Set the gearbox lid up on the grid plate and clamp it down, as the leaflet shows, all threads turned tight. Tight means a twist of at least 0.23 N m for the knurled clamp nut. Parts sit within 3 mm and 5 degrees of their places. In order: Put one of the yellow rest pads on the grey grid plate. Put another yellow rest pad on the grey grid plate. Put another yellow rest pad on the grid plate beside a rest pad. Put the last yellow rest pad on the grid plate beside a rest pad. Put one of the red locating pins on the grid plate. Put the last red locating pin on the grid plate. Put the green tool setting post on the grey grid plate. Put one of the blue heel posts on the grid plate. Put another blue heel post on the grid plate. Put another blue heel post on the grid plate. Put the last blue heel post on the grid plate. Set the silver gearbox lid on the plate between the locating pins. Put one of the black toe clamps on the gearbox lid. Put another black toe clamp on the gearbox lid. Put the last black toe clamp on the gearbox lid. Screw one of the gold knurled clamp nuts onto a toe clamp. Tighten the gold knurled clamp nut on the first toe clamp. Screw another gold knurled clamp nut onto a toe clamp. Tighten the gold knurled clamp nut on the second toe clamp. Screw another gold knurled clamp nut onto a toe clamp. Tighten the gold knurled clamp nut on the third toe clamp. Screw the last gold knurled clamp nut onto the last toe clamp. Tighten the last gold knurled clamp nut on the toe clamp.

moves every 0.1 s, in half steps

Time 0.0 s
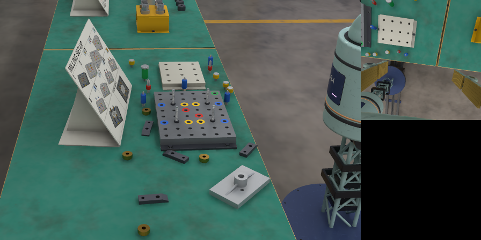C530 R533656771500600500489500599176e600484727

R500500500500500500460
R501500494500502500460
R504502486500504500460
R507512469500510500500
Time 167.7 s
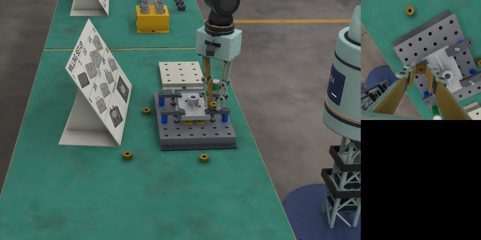C530 R532703626500600499417500556028e565506639

R498500499502580501500
R498500499500580500500
R498500499499580502500
R498500499500580500500
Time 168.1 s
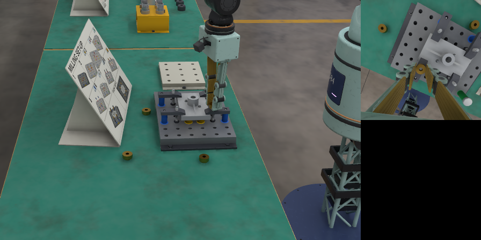C530 R532703626500600500466500594028e565506639

R498500499500578500500
R498500499499578502500
R498500499499580502500
R498500499500580500500
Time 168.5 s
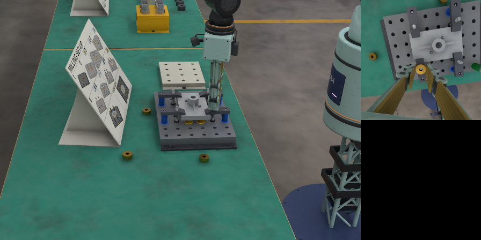C530 R532703626500600500526500597028e565506639

R498500499500578500500
R498500499499580502500
R498500499500580500500
R498500499500580500500
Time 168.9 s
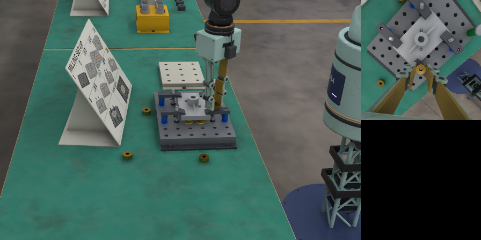C530 R532703626501600500577499564028e565506639

R500500500499580502500
R500500500499578502500
R498500499500578500500
R498500499500580500500
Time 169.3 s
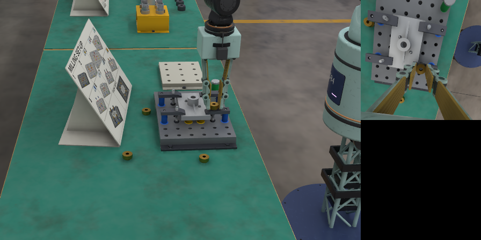C530 R532703626501600500600499508028e565506639

R500500500500580500500
R500500500499578502500
R500500500499578502500
R498500499502580501500
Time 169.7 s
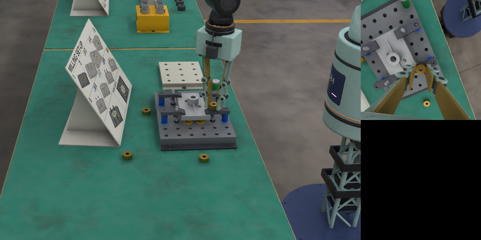C530 R532703626500600499586500449028e565506639

R500500500500578500500
R500500500499558502500
hold
R498500499501504498500
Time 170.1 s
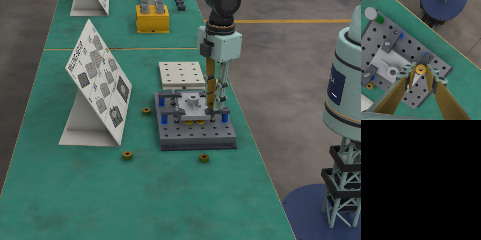C530 R532703626500600500558500419028e565506639

hold
hold
R500500500499500502510
R500500500499500502509
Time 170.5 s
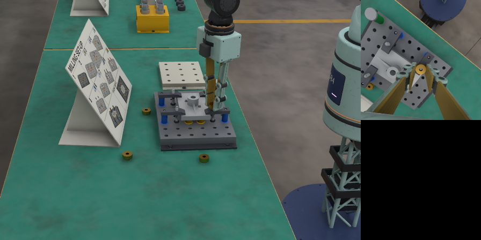C530 R532703626500600500558500418028e565506639

hold
hold
hold
R500500500500478500500
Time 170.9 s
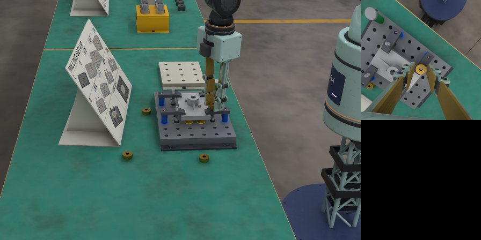C530 R531703626500600500558500418038e565506639

R500500500500444500500
R500500500500426500500
R500500500500422500500
R500500500500422500500
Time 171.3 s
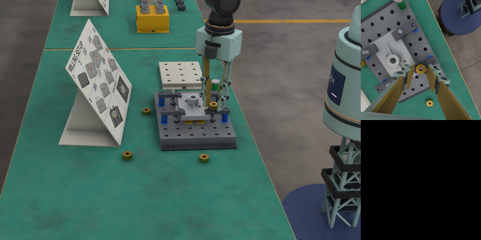C530 R531703626500600500590500457038e565506639

R500500500500420500500
R500500500500420500500
R500500500500422500500
R500500500500422500500
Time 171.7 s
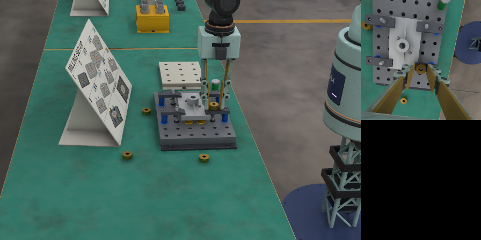C530 R531703625500600499599500517038e565506639

R500500500500422500500
R500500500500422500500
R500500500502422501500
R500500500502422501500
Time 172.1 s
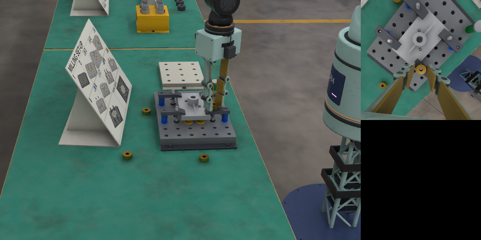C530 R531703626500600500571500571038e565506639

R500500500500422500500
R500500500500422500500
R500500500500422500500
R500500500500422500500
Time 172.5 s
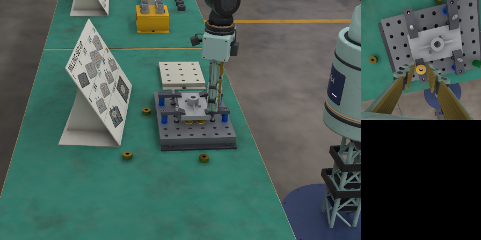C530 R532703625500600500517500599038e565506639

R499500502500422500500
R500500500500422500500
R500500500500422500500
R500500500500422500500
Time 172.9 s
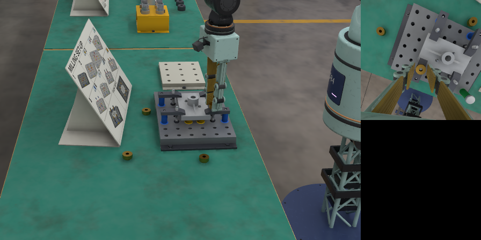C530 R531703626500600500457500590038e565506639

R500500500500422500500
R500500500500422500500
R500500500500422500500
R500500500500422500500
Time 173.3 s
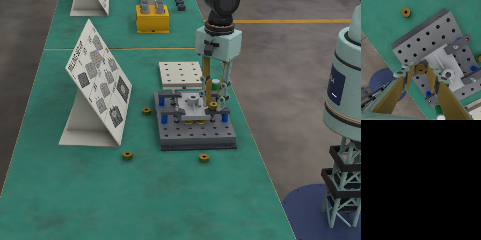C530 R531703626500600500413500549038e565506639

R500500500500420500500
R500500500500422500500
R500500500500422500500
R500500500500422500500
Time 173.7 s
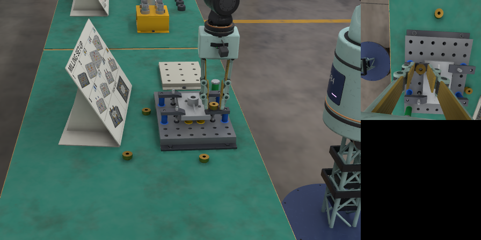C530 R531703626500600500401500490038e565506639

R500500500500422500500
R500500500499422502500
R500500500499422502500
R500500500500422500500
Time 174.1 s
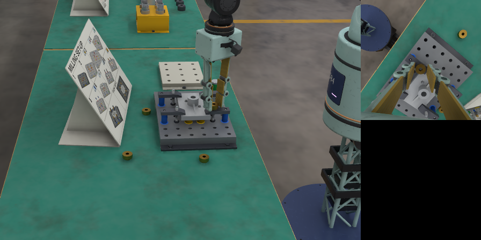C530 R531703626500600500425500434038e565506639

R500500500500422500500
R500500500500420500500
R500500500500422500500
R500500500500422500500
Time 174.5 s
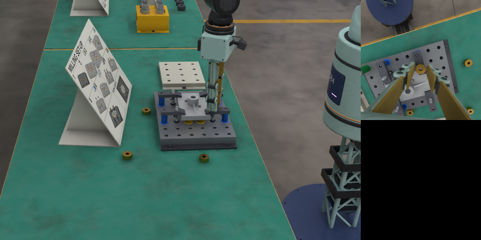C530 R531703625500600500477500403038e565506639

R500500500500424500500
R500500500500450500500
R500500500500482500500
hold
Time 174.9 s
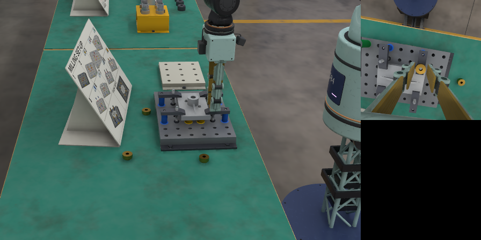C530 R531703625500600500515500401038e565506639

R500500500500500500462
hold
R500500500
hold
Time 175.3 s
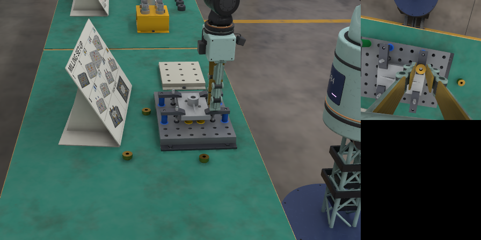C530 R531703626500600500515500401029e565506639

R500500500500504500500
R500500500500528500500
R500500500500560500500
R500500500500576500500
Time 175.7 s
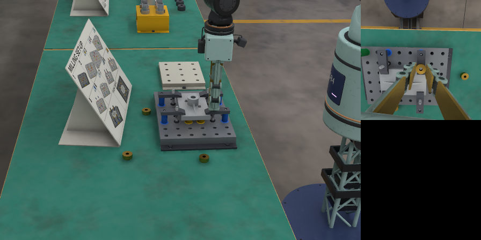C530 R531703626500600500492500400029e565506639

R500500500500578500500
R500500500500578500500
R501500498500578500500
R501500498500580500500
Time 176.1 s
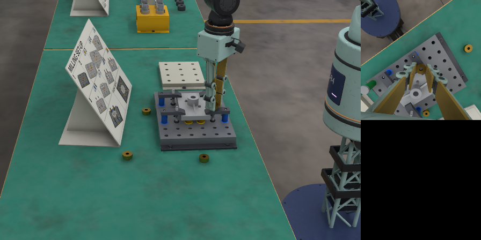C530 R531703626500600500436500423029e565506639

R501500498500580500500
R501500498500578500500
R499500497500578500500
R499500497500578500500
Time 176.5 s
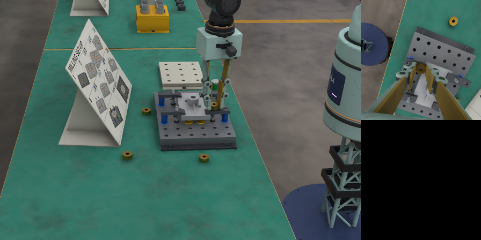C530 R532703626500600501403500475029e565506639

R499500497498578499500
R498500499498580499500
R498500499500578500500
R498500499500578500500
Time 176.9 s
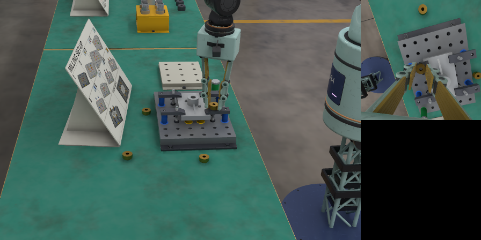C530 R532703626500600500406500535029e565506639

R499500497500578500500
R498500499497580501500
R498500499499578502500
R498500499500578500500
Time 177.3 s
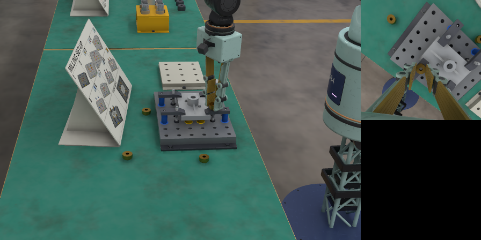C530 R532703626500600500444500583029e565506639

R498500499500578500500
R498500499500578500500
R498500499499580502500
R498500499499580502500
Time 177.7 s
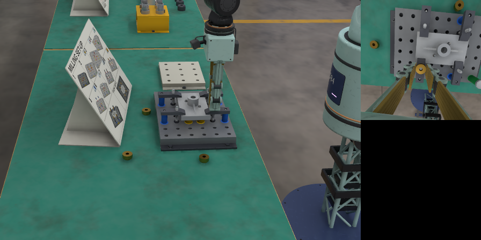C530 R532703626500600500502500600029e565506639

R498500499500578500500
R498500499500578500500
R498500499500580500500
R497500501500578500500
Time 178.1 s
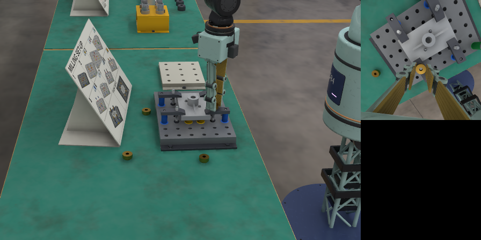C530 R532703626500600500553500585029e565506639

R497500501498578499500
R497500501500580500500
R497500501505578503500
R500500500502576501500
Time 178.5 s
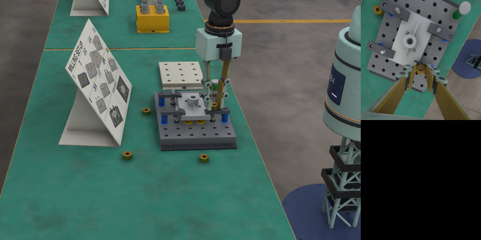C530 R532703626500600502595500532029e565506638

R501500498496578500500
R500500500497580501500
R499500502504578500500
R499500502503576499500
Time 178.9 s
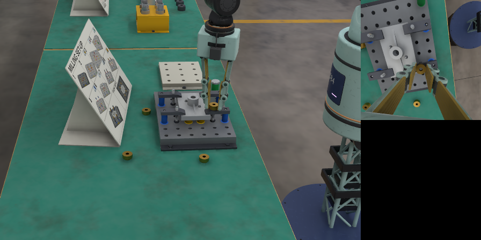C530 R532703626500600501596500471029e565506639

R500500500497578501500
R500500500497580501500
R498502499503574499500
R498500499503544499500
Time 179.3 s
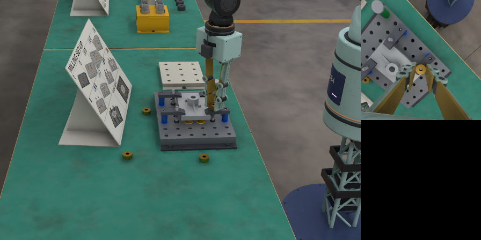C530 R532704626500600500568500427028e565506639

R500502500497514501500
hold
hold
R498500499503500499510
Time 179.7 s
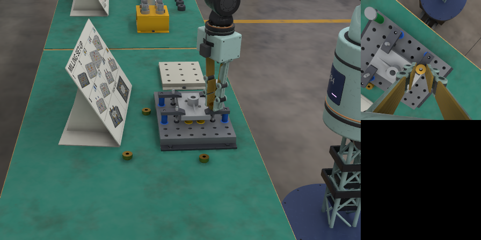C530 R532704626500600500558500419028e564506639

R500500500500500500509
hold
hold
R500500500499494502500
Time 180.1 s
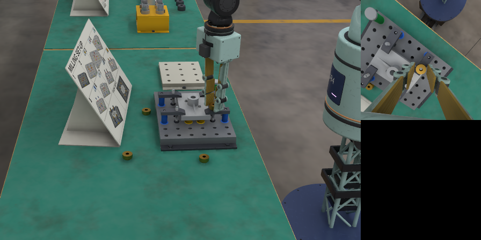C530 R531704626501600500558500418038e564507639

R500500500499466502500
R500500500500436500500
R500500500500422500500
R500500500500420500500
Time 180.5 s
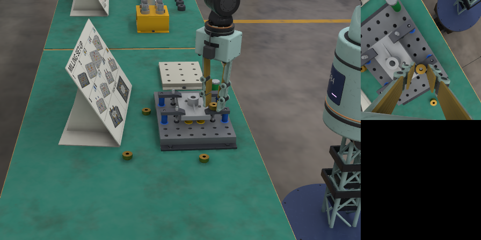C530 R531704626500600500586500449038e565506639

R500500500500422500500
R500500500500422500500
R500500500500422500500
R500500500500422500500
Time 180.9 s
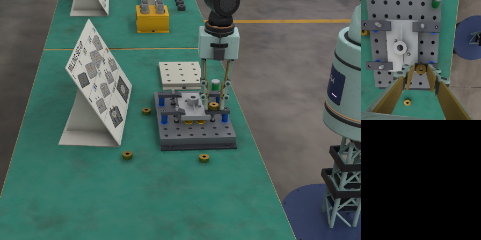C530 R531704626500600500600500508038e565506639

R500500500500422500500
R500500500500422500500
R500500500500422500500
R500500500500422500500
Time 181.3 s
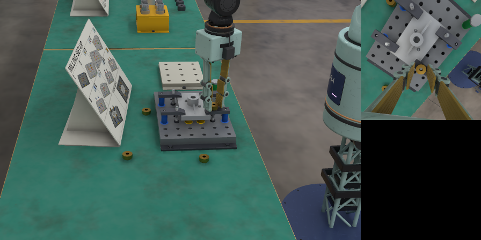C530 R531704626500600500577500564038e565506639

R500500500500420500500
R500500500500422500500
R500500500500422500500
R500500500500422500500
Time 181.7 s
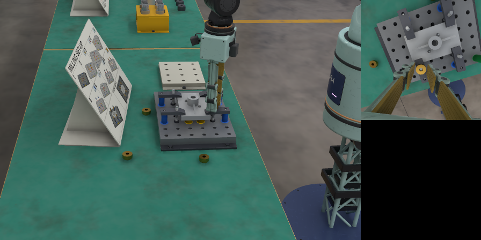C530 R531704626500600500526500597038e564506639

R500500500500422500500
R500500500500422500500
R500500500500422500500
R500500500500422500500
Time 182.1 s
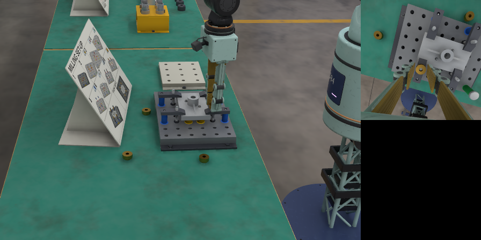C530 R531703626500600500466500594038e564506639

R500500500500420500500
R500500500500422500500
R500500500500422500500
R500500500500422500500
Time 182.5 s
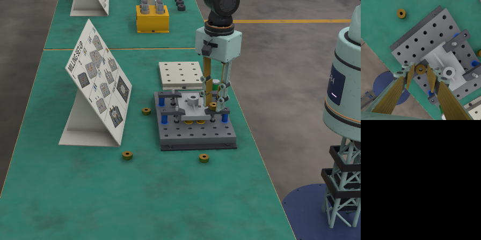C530 R531703626500600500418500557038e564506639

R500500500500422500500
R500500500500422500500
R500500500499420502500
R500500500499422502500
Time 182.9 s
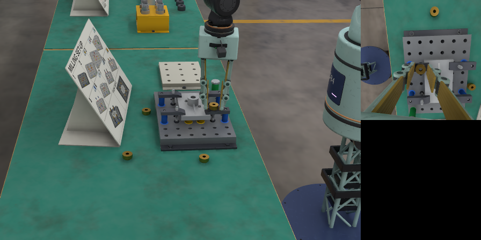C530 R531704625500600500400500499038e565506639

R500500500500422500500
R500500500500422500500
R500500500500422500500
R500500500500422500500
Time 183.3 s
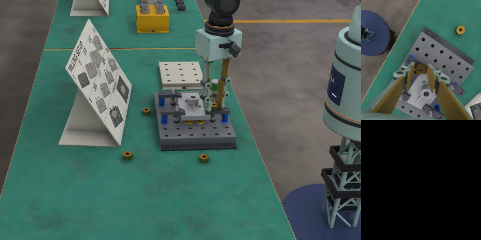C530 R531703626500600500419500442038e565506639

R500500500500420500500
R500500500500422500500
R500500500500422500500
R500500500500422500500
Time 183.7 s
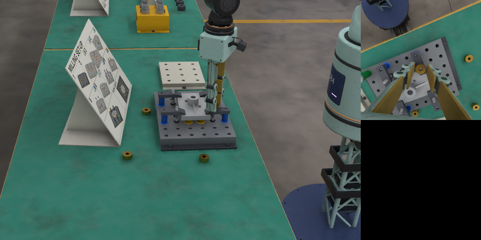C530 R531703625500600500468500405038e565506639

R500500500500422500500
R500500500500432500500
R500500500500462500500
hold
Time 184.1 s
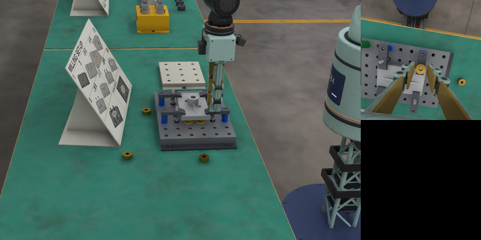C530 R531704625500600500513500401038e565506639

hold
R500500500500500500462
hold
hold
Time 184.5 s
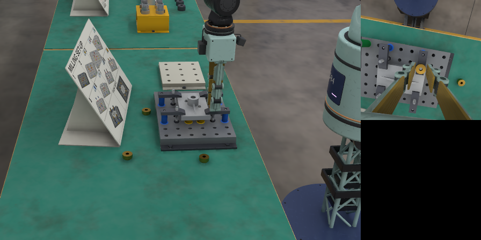C530 R531703626500600500515500401030e565506639

hold
hold
hold
R500500500500512500500
